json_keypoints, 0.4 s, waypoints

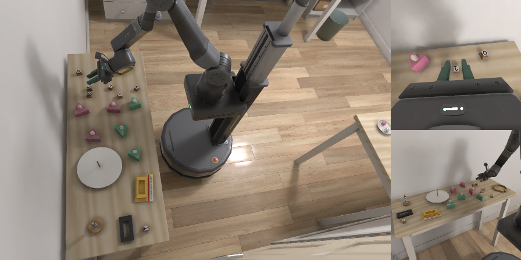R 655 -119 82, 79 -3 -61, -4 -100 0, 27. Base. Camera 513 705 1145, -26 -40 -88, -96 22 18
{"arm": {"points": [559.8, -116.0, 155.0, 655.5, -95.7, 81.7, 653.8, -142.8, 81.5]}, "base": [0.0, 0.0, 0.000]}

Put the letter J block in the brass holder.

{"arm": {"points": [573.9, -116.3, 105.3, 667.1, -94.0, 29.3, 666.4, -141.1, 29.2]}, "base": [0.0, 0.1, 0.000]}
